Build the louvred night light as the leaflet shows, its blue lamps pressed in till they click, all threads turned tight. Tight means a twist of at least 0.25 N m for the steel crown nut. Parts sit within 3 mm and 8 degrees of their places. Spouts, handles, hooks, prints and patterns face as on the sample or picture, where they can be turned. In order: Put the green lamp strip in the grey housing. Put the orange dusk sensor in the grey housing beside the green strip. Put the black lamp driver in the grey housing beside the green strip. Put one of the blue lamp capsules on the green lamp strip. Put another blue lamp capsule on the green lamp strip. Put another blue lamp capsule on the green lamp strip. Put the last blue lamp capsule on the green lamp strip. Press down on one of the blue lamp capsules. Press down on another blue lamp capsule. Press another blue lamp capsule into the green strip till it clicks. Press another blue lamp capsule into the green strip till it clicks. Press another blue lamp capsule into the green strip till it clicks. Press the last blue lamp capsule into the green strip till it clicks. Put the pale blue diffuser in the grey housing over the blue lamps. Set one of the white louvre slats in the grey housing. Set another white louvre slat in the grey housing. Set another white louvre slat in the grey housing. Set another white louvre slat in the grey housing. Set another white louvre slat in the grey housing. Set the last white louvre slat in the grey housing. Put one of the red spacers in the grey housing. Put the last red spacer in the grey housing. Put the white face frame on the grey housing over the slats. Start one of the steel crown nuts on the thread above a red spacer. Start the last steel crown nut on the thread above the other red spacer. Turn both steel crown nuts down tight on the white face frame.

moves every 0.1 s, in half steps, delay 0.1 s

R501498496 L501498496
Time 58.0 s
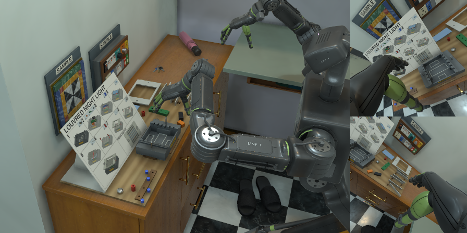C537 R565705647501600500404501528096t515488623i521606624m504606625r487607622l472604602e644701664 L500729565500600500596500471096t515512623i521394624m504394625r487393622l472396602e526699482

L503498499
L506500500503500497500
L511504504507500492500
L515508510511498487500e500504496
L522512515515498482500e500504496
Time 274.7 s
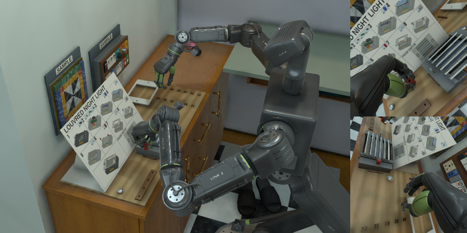C537 R492758649501600500424501435023t515528625i524566625m506566626r490540566l479539559e582704668 L475762555498600503586503449004t516464624i524444626m506444625r490457556l478458551e507740466

L524498562503472503500
L519500548502478501500t501488497i497508497m500505498
L510504525500488500500t501489497
L504508506500496500500m500504498
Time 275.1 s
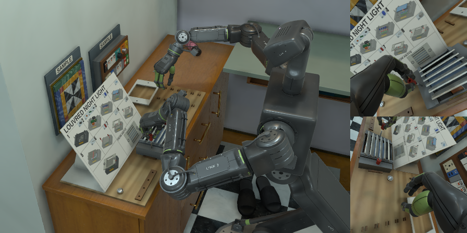C537 R492758649501600500424501435023t515528625i524566625m506566626r490540566l479539559e582704668 L480762568496600504594505466005t515464624i524444626m506444625r490457556l478458551e504742484

L501506496
hold
hold
hold
L501500498503500499500
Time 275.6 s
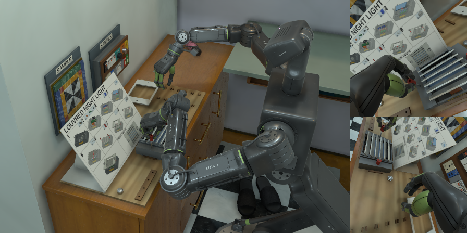C537 R492757649501600500424501435023t515528625i524566625m506566626r490540566l479539559e582704668 L480763568496600503594505467005t515464624i524444626m506444625r490457556l478458551e505743485

L501502498504500500500
L501506496504500500500
L501510496
hold
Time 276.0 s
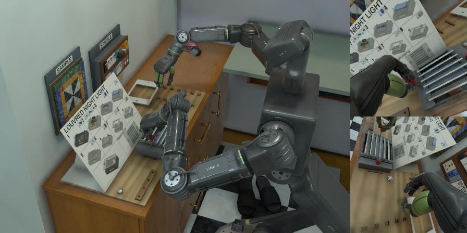C537 R492758649501600500424501435023t515528625i524566625m506566626r490540566l479539559e582704668 L480764568497600506594505467005t515464624i524444626m506444625r490457556l478458551e505744484

L501502498
hold
hold
hold
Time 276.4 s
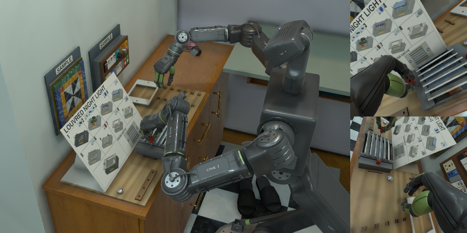C537 R492758649501600500424501435023t515528625i524566625m506566626r490540566l479539559e582704668 L480765568497600506594505467005t515464624i524444626m506444625r490457556l478458551e505744484

hold
hold
L501496496
hold
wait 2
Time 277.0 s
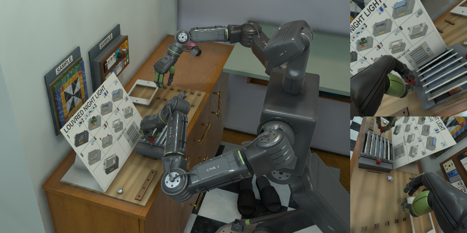C537 R492758649501600500424501435023t515528625i524566625m506566626r490540566l479539559e582704668 L480765568497600506594505467005t515464624i524444626m506444625r490457556l478458551e505744484

L501518496
L501538496
L501542498e508516490
L501530498e505508493
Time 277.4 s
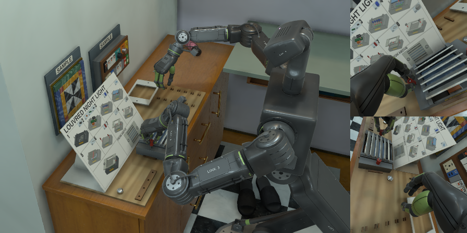C537 R492758649501600500424501435023t515528625i524566625m506566626r490540566l479539559e582704668 L480770568497600506594505467005t515464624i524444626m506444625r490457556l478458551e507746483

L501514498
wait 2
Rt500499500
Rt500492501i501510501m500504500r500500501
Rt499472501i500531498m500521500r500499512l500499505
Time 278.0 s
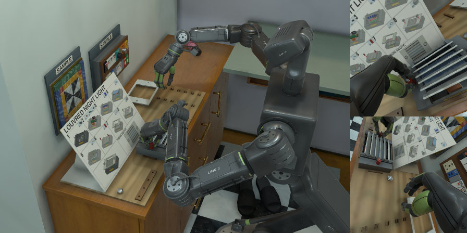C537 R492758649501600500424501435024t515528625i524566625m506566626r490540566l479539559e582704668 L479773568497600506594505467005t515464624i524444626m506444625r490457556l478458551e507747482

Rt499453494i499549491m499540496r497523541l499506529
Rt501451486i498550483m498552487r495566546l494539545
Rt499462482i497533485m498544483r496589523l491580524
Rt499480486i498517489r500569498l491576499
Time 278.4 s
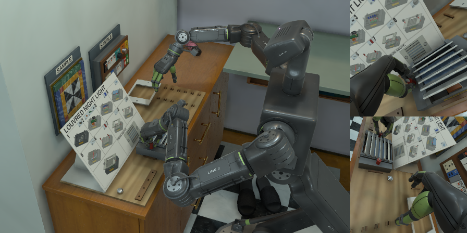C537 R492758649501600500424501435096t515478618i523620615m505613619r486579615l476558600e582704668 L480773568497600506594505467005t515464624i524444626m506444625r490457556l478458551e507747482

Rt501492492m499511492l494548479
Rt502497496r502509495l499515486
R500498500502502501500t502502503i500494505m500494505r501497503l502501499 Lt500491497i499506498m500503499
R493504508502508501500t500504504m500495504r500496504 Lt500497499i500502499m500501500
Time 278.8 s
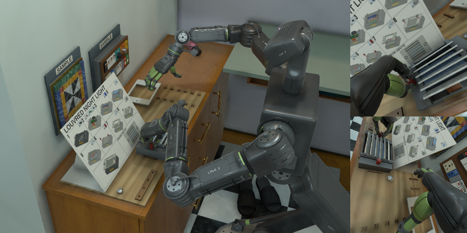C537 R492758649501600500424501435096t515465607i521630607m504630608r487629605l468622587e582704668 L480773568497600506594505467005t515464624i524444626m506444625r490457556l478458551e507747482

R484512515500518500500m500495505 Lt500501500i500499500m500499500
R473520526500528500500i500498501m500499500r500498502 Lt500503500i500497500m500497500
R466526534500536500500t500505502i500497501m500498500 Lt500505500i500495500m500495500
R461530537500538500500t500501501i500499500m500499500 Lt500509500i500489499m500490500r500502503l500501502
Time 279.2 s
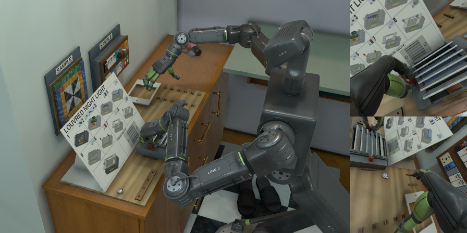C537 R489760653501600500417501445096t515468611i521623613m504625613r487625609l471620589e581705668 L480773568497600506594505467009t515466624i524443626m506442625r490457556l478458551e507747482

R463530537501538503500t500503502i500497502m500498502 Lt500505500i499491499m500493500r500502506l500502505
R463528537501540503500t500506504i500495503m500497502 Li499495500m501496500r500501504l500501504
R463528537502540501500t500510505i500494503m500496502e467500486 L503496497r500500502
R461530537502540501500t500497499i500503499m500501500e462498482 L503486497i500501500r500500502l501500502
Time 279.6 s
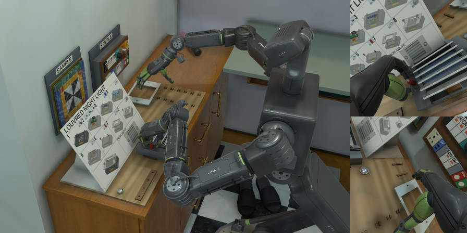C537 R479768663501600500403501475096t515474615i521619615m504622614r487624610l471620590e574706665 L480773568497600506594505467024t515473624i523433625m506434625r490459561l478460555e507747482

R460528538501540503500t500494497i500506497 L501472498
R463528537501538503500 L499462497r500500502l500500502
R463526537502538501500 L498458495500504500500r500500502l500500502
R466526534500536500500 L489458483500516500500r500500502
